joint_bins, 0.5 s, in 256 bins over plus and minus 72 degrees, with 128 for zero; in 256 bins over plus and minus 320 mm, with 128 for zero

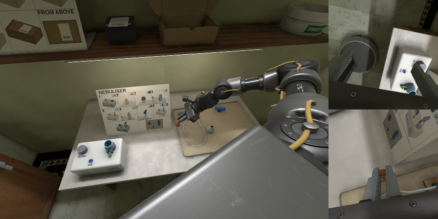R joints 67 73 -101 112 -28 1 57, 441 -338 141, 29 54 -79, 89 -46 1, 10. L joints 123 53 -123 128 -74 12 -134, 417 354 322, 0 0 -100, 91 -43 0, 110. Torso joints 858. Base. Head -31 50. Camera 115 -40 749, 55 -33 -77, -51 -86 0

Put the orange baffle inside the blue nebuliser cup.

141 100 130 136 117 119 145 13 128 128 128 128 128 128 128 255 128 128 128 128 128 128
